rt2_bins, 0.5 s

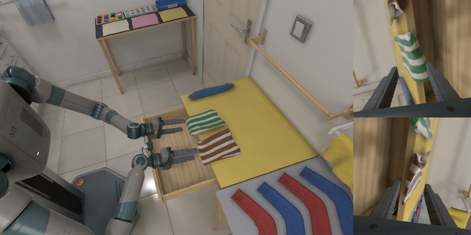R 718 -140 786, 96 -1 -27, 27 0 96, 50. L 721 52 780, 96 -1 -27, -27 1 -96, 59. Base. Camera 582 -583 1641, 12 63 -77, 95 -29 -9

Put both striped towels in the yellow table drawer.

0 138 129 124 128 128 128 155 135 126 120 128 128 128 127 128 128 128
